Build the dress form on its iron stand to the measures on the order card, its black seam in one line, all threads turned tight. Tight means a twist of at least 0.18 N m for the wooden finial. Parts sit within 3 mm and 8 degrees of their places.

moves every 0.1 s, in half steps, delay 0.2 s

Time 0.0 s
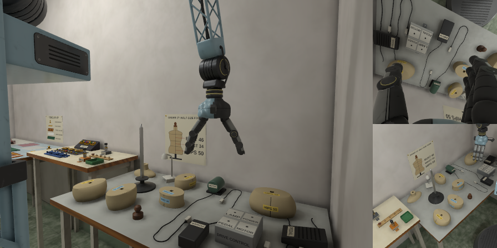C503 R525528424501600500402500522152t500408676i530590678m500590678r470590678e492352396

hold
Rt500498499i500503499m500503499r500503499
Rt500490494i500510495m500510495r500510495
Rt500481487i500520488m500520488r500520488
Rt500475482i500521487m500521487r500521487
Rt500480485i500519487m500519487r500519487
Rt500488490
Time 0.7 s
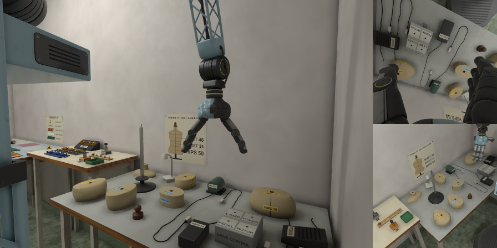C503 R525528424500600500402500522152t500396669i530604671m500604671r470604671e492352396

Rt500495495
Ri500502498m500502498r500502498
hold
hold
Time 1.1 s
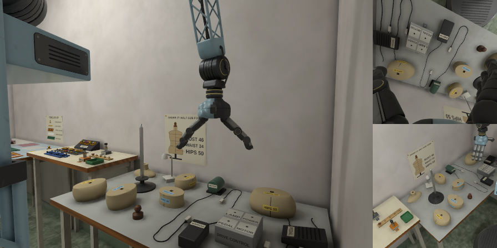C503 R525528424500600500402500522152t500381657i530619661m500619661r470619661e492352396

hold
R502500500500502500500
R504502502500504500500
R506504502500506498500
R508504502502508498500
R508502502502510498500
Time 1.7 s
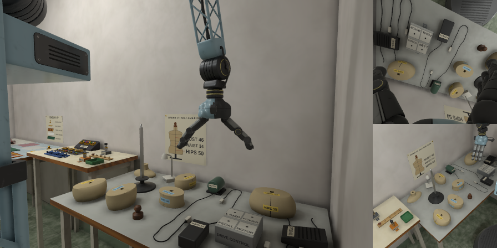C503 R525528424501600500403500524152t500381656i530619660m500619660r470619660e492352396

R510504502502510498500e506504496
R512506504502512498500e508506496
R514506504502514496500e506506498
R514506504502516496500
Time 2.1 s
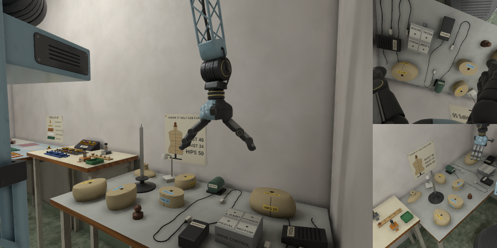C503 R527529425502600502405501531152t500381656i530619660m500619660r470619660e493353397

R514508504504516496500
R516508504504518496500
R518508504504520498500e510510498
R518510506504520498500e512512494
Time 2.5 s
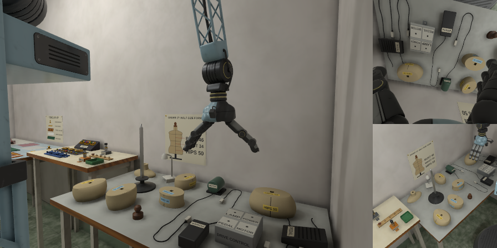C503 R531531426505600503409503542152t500381656i530619660m500619660r470619660e494354397

R522510506504522496500e510512496
R522510506506524496500e508512500
R522510506506526496500e510510500
R524512504506526496500e510512500
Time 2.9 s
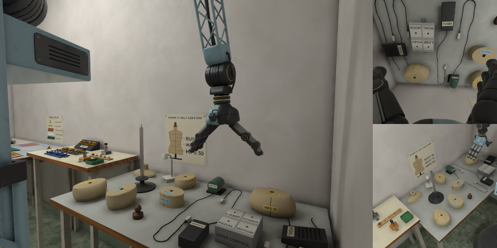C503 R535533427508600505417503556152t500381656i530619660m500619660r470619660e496357396

R526512506506526496500e510514502
R526512508508528496500e510514502
R526512508508530496500e510514500
R526514508510530496500
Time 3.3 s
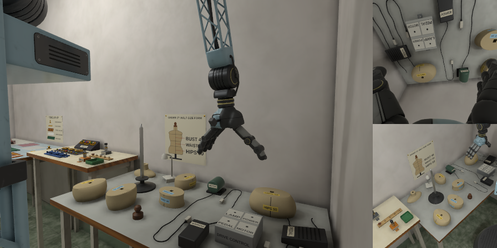C503 R541535428512599508430502572152t500381656i530619660m500619660r470619660e499360397

R526512510510530496500
R528512508510532498500
R528512508512532498500
R528514506512532498500
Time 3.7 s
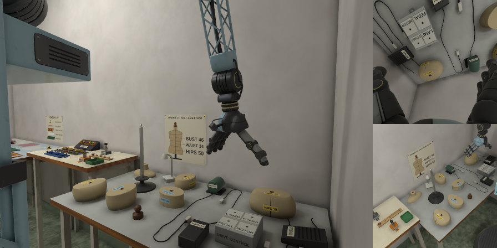C503 R546538430516598512449498586152t500381656i530619660m500619660r470619660e501363397

R528514508512534498500
R528514510512534498500
R528514510514534498500
R528514508514534500500
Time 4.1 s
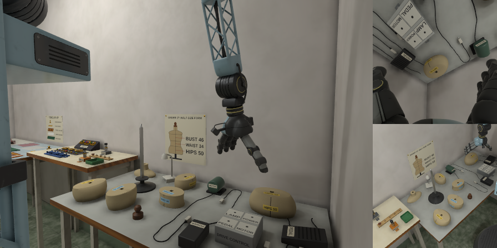C503 R553541432520597516472490596152t500381656i530619660m500619660r470619660e503367397

R530514508516534500500e514520496
R528514508516536502500e512520500
R530516510520540502500
R534520512522546504500
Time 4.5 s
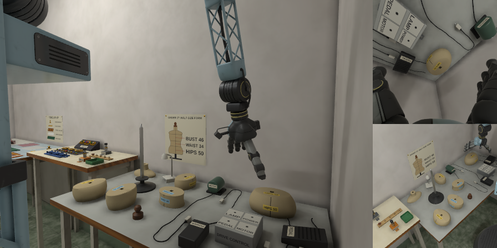C503 R559544434524595519494481598152t500381656i530619660m500619660r470619660e506371396

R532518510520542504500e512524500
R526514510518536504500e510522504
R524512510520534504500e510520504
R524512508520536504500
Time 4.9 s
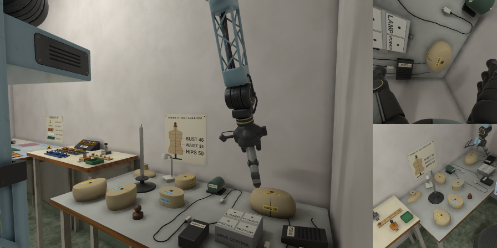C503 R565547436528593525525468591152t500381656i530619660m500619660r470619660e509376396

R524514508520534504500e510522500
R524512510520534506500e510524500
R522512510520534508500e510522500
R522514508520532508500e510522500
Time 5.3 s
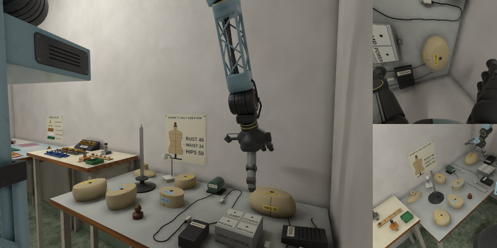C503 R571550438532590531548457576152t500381656i530619660m500619660r470619660e511380396

R520514508520532508500e508520500
R518512508520532508500e508522500
R518512508520530508500e508522500
R518512506520530510500e510522496
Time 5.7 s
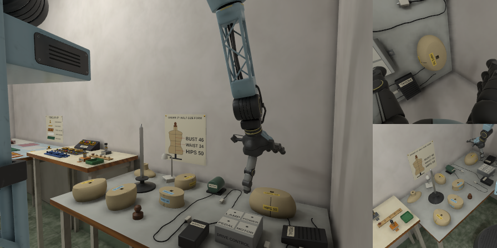C503 R575553440534587536568451555152t500381656i530619660m500619660r470619660e514385395

R518512506520530510500e510524498
R516512506520528510500e508522500
R514510508520526510500e506520502
R514510508520526512500e506520502
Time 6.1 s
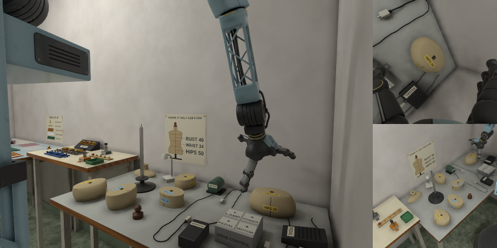C503 R579556442537584540581450530152t500381656i530619660m500619660r470619660e516390394

R514510506520526512500e508522498
R512510506518524512500e508522498
R510508508518522512500e506518498
R510510506518522512500e506520500
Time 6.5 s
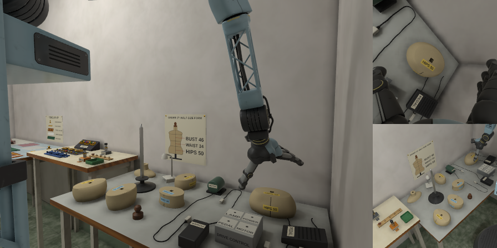C503 R583558443538581545589455506152t500381656i530619660m500619660r470619660e517395394

R510510506518522510500e506520498
R508508504518522510500e506518498
R506508504516520512500e504514498
R506508504516518512500e504516500
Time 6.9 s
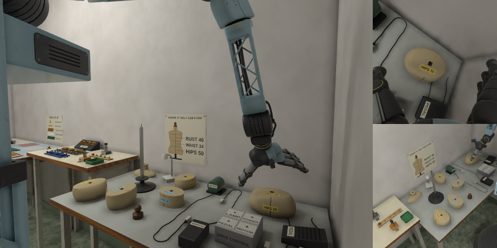C503 R585560445539577550592465483152t500381656i530619660m500619660r470619660e519399393

R506508504514516512500e504516500
R506506504514516510500e504514498
R506506504514516510500e504514496
R504506504512514510500e504514498
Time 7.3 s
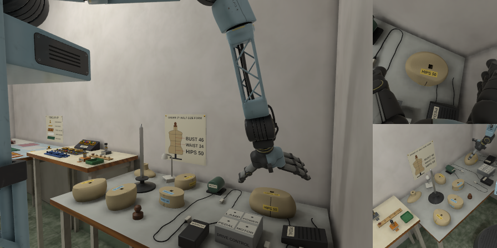C503 R586561446538576553592475470152t500381656i530619660m500619660r470619660e519402393

R504506502512512510500e504512496
R504506502512512510500e504514498
R504506502510512508500
R502504502508510508500e502508500
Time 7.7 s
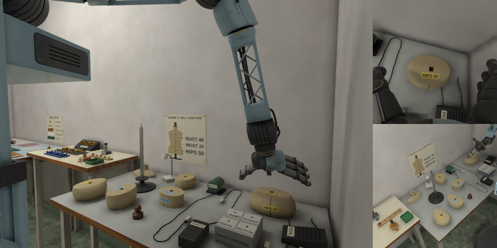C503 R587563447538573556590485458152t500381656i530619660m500619660r470619660e520405393

R502504502508508508500
R502502502508508506500e500506502
R502502500506508506500
R500502504506506504500e500506502
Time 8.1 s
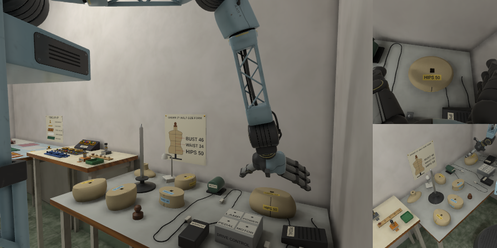C503 R588564447538572558587494451152t500381656i530619660m500619660r470619660e521407392

R500502502504504504500
R500502500504502504500
R502500500502502502500e500502502
R500502500e498502508
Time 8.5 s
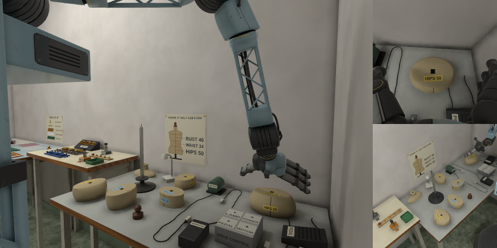C503 R588564448538571559585499447152t500381656i530619660m500619660r470619660e521408392

R498500502500502500500e498500508
hold
hold
R500500500
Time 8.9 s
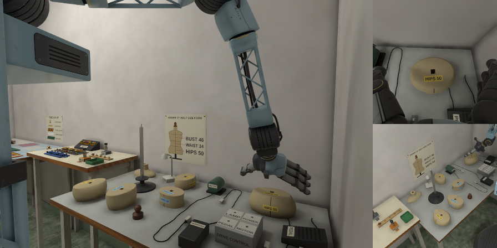C503 R588564448538571559584500446152t500381656i530619660m500619660r470619660e521409392

hold
R500504500t500504504i500496502m500496502r500496502
R498514500t500502501i500499500m500499500r500499500
R498530502t500509507i500496503m500496503r500496503
R500546504t500503503i500498501m500498501r500498501
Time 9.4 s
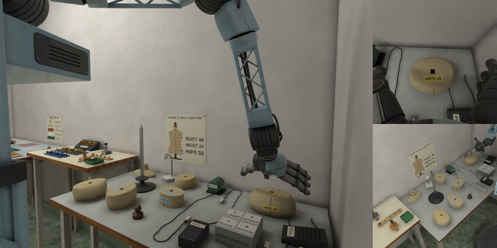C503 R588566448538571559584500446152t500382658i530616661m500616661r470616661e521410392

R500556504t500503502
R498560502t500511507i500493504m500493504r500493504
R498558502t500499499i500499500m500499500r500499500
R498554502t500502502i500499501m500499501r500499501
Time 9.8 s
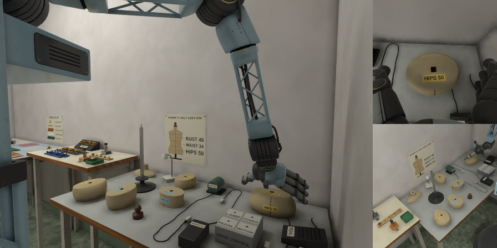C503 R588575448538571559584500446152t500387661i530614663m500614663r470614663e522417393

R498544500t500495497i500502499m500502499r500502499
R498532500
R498520500
hold
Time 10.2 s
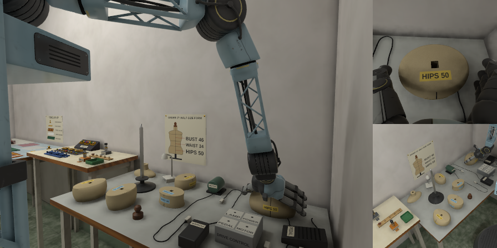C503 R588587449538571559584500446152t500387662i530613664m500613664r470613664e523430393

Rt500499499
hold
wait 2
Rt500503502i500498500m500498500r500498500
Rt500506505i500495503m500495503r500495503
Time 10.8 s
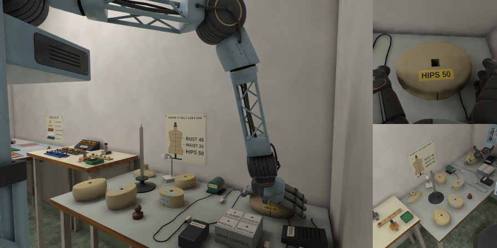C503 R588588449538571559584500446152t500386661i530613664m500613664r470613664e523431393

Rt500509508i500492506m500492506r500492506
Rt500510508i500490508m500490508r500490508
Rt500512508i500489508m500489508r500489508
Rt500512507i500488507m500488507r500488507
Rt500512507i500488507m500488507r500488507
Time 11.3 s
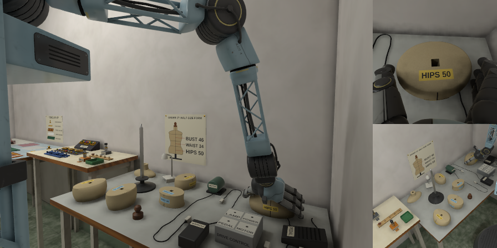C503 R588588449538571559584500446152t500395668i530603670m500603670r470603670e523431393

Rt500499499i500488504m500488504r500488504
Rt500501501i500501500m500498501r500501500
Rt500511505i500499500m500494502r500499500
R500500500t500524510i500495502m500492503r500495502
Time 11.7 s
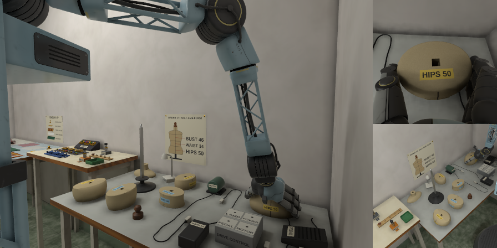C503 R588588449538571559584500446152t500399671i530590677m500595675r470590677e523431393

Rt500527510i500490504m500488505r500490504
R502496500t500528510i500487505m500481508r500487505
R500484500t500528509i500486505m500479508r500485505
R496466500m500478508r500485505e496464510
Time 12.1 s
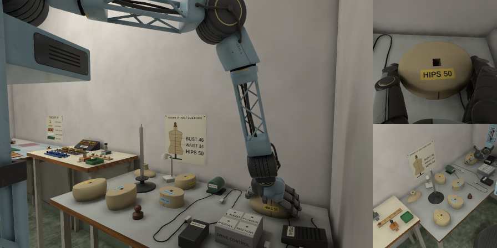C503 R588588449538571559584500446152t500404674i530590677m500597674r470591677e523431393

R486442502i500489504m500479508e494440512
R466432504e490424516
R438438508500502500500e484422526
R412450510500504500500e476430542
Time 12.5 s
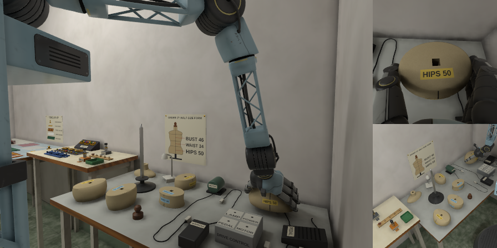C503 R586579449539571559584500446152t500405675i530588679m500596675r470590678e522424394

R396458510500504500500e472438548
R392462512500504500500e470446548
R390466512500504500500e468452550
R390468514500504502500e466458550
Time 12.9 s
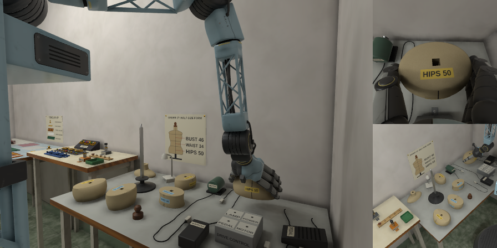C503 R564568451541571558582499443152t500405674i530589679m500596675r470590678e516405405

R390468514500504502500e464460550
R390466514500504500500e462464550
R390466516500504500500e460468550
R392466518500504500500e458470550
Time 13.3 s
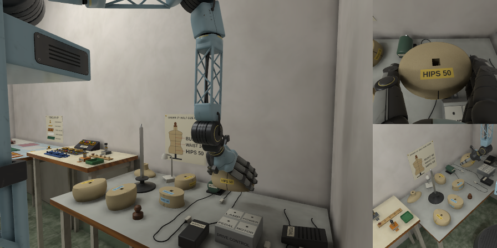C503 R543562453542571556580500440152t500405674i530589679m500596675r470590678e510398413

R390468518500504500500t500526509r500485506e458474548
R392466518500504500500e456476548
R392466520500504500500e454478548
R392466522502504500500e450480552
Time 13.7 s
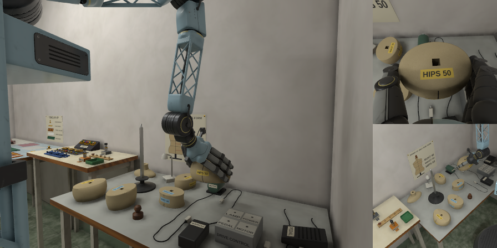C503 R517554457545571555578499437152t500404674i530589679m500596676r470590678e499390427

R392468520500504502500e444482552
R394468524500504500500
R394466526500504500500
R394466526500504500500
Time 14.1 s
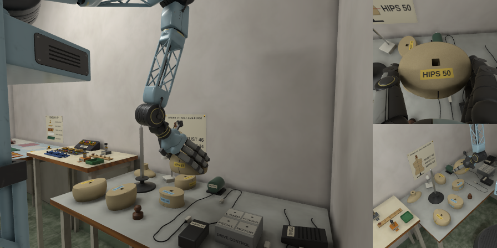C503 R497547461546571553576500435152t500404674i530588679m500596676r470590679e490387435

R394466528500504500500
R396466530500504500500
R396468532500504500500
R396468534500504500500
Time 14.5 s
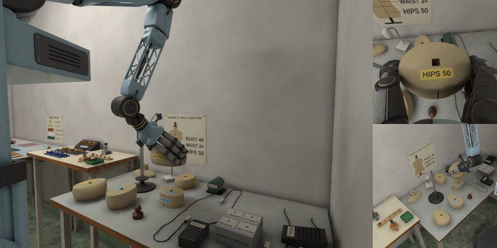C503 R474540467548571552574500433152t500404674i530588679m500596676r470590679e477382446

R396466536500504500500
R398466540502506500500
R400466542
R400468546500504500500
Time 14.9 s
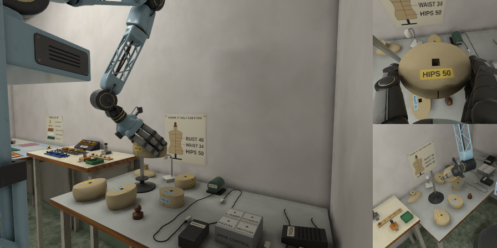C503 R452533475549571550571500430152t500404674i530588679m500596676r470590679e460378455

R402468550500504500500i500491503r500486504
R408470548500504500500
R420472548500504500500
R438476540
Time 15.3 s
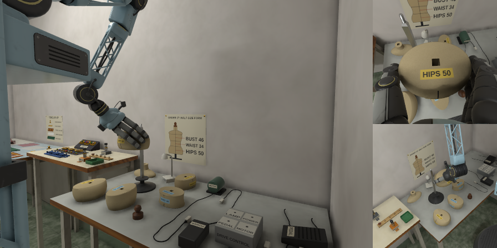C503 R428525486552571548568500427152t500404674i530588679m500596676r470590678e439371461

R460486526
R478492514500500500500
R492496506
hold
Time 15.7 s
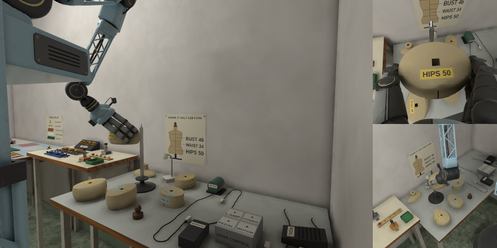C503 R419522492552571547567500426152t500404674i530588679m500596676r470590678e432369462

hold
hold
hold
hold
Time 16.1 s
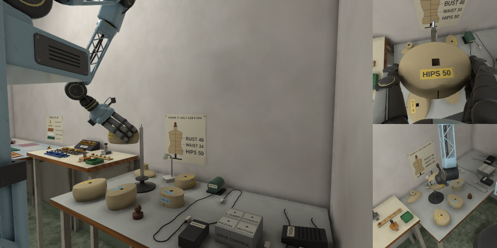C503 R418522493552571547567500426152t500404674i530588679m500596676r470590678e431368462

hold
R500488500
R500474500
R500448500502502500500
R502428500
R504408502
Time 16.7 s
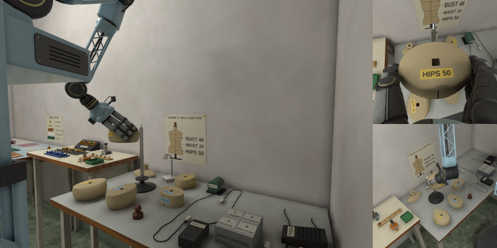C503 R418518493552571547567500426152t500404674i530588679m500596676r470590678e431363459

R508402508502502498500
R522416522t500526509i500491503m500479508
R536442540
R550472556500502500500
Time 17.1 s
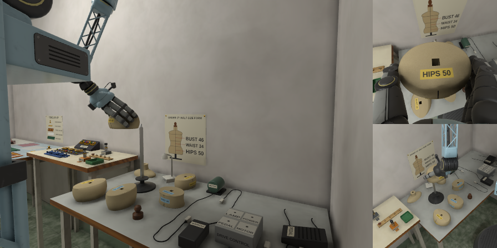C503 R419501493553570548567501425152t500404674i530588679m500596676r470590678e429348448

R556492564e534502492
R552502560
R546506550502500500500
R530514530
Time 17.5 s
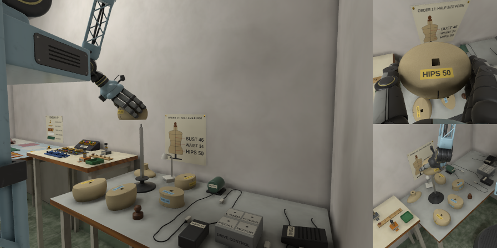C503 R428493504554570547566500425152t500404674i530588679m500596676r470590678e434342441

R514522516
R504530506
R502530502
R500532498
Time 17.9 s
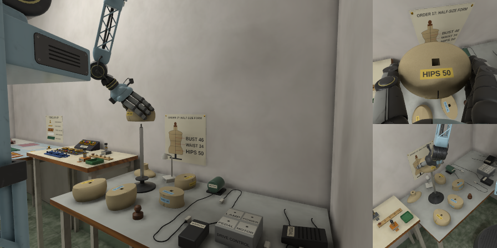C503 R436496512554570547566501425152t500404674i530588679m500596676r470590678e438346443

R500530500
R498526500
R500520500
R500512498
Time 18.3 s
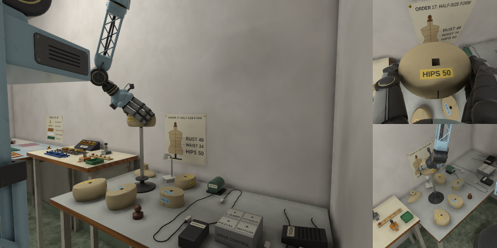C503 R436503512554569548566501425152t500404674i530588679m500596676r470590678e439352448

hold
hold
R500498498
hold
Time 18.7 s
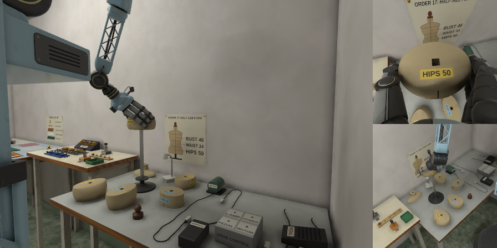C503 R436506512554569548566501425152t500404674i530588679m500596676r470590678e439355450

hold
R500508500
R500522500
R500546500
R500566500
R500582498
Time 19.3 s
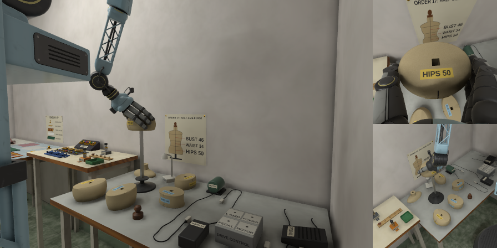C503 R436508512554569548566501425152t500404674i530588679m500595676r470590678e440356451

R500590498e512588550
R500596498e512594548
R500596500e508594544
R500596498
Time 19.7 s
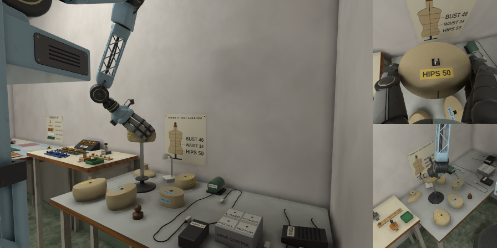C503 R436525512554569548566501424152t500404674i530588679m500595676r470590678e442371461

R500594498i500492503m500479507r500485505
R500596498
R500594498
R500590498
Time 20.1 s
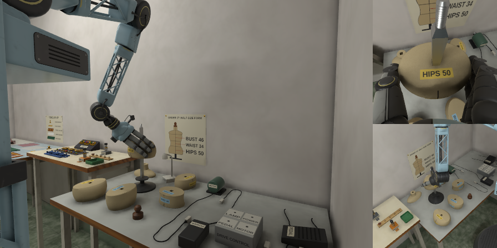C503 R436546512554569548565501424152t500404674i530588679m500595676r470590678e443392469

R500584498
R500566498
R500548498
R500532498
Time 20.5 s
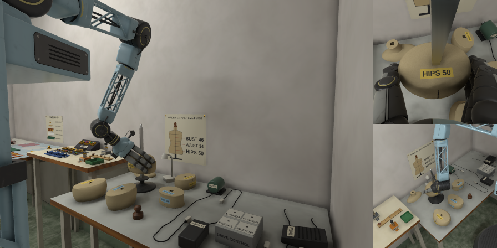C503 R436565512554569548566501424152t500404674i530587679m500595676r470589679e442411475

R500522498i500494502
R500510500
hold
hold
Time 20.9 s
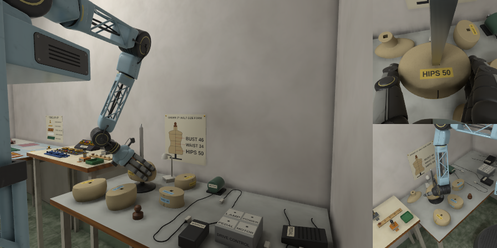C503 R436573512554569548566501425152t500404674i530587680m500595676r470589679e441418476

R500502498t500520507i500495501m500484505r500489503
Rt500506503i500498500m500495502r500496501
Rt500499500i500500501m500501500r500501500
Ri500501500m500501500r500501500
Rt500501500i500501500r500501500
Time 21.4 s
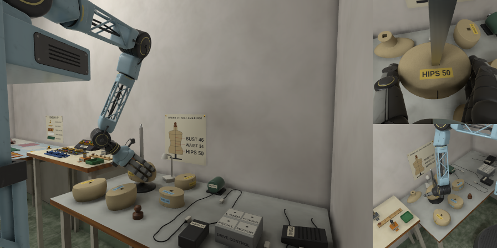C503 R436574512554569548566501425152t500401673i530588679m500596676r470590678e441419476

R500500500t500501500i500501499m500501499r500501499
Rt500498498i500503498m500503498r500503498
Rt500495496i500508495m500505496r500507495
Rt500492494i500512492m500506495r500510494
Rt500494496i500510494m500505496r500509494
